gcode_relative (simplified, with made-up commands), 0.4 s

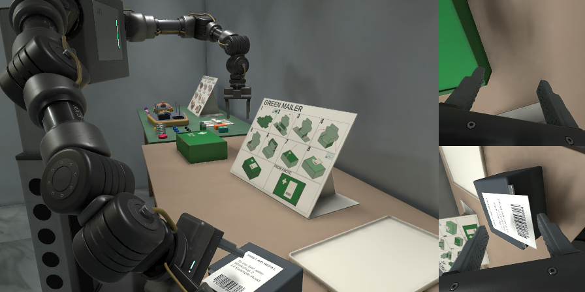R 513 -659 877, 52 56 -64, -44 -47 -77, 66. L 541 300 951, 0 0 -100, 100 -8 0, 72. Base. Camera 533 -1097 1200, -5 96 -26, 100 5 -2

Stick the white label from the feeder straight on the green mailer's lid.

T1 G91 G1 X-0.8 Y0.0 Z0.5 A0.0 B0.0 C0.0 S26.3
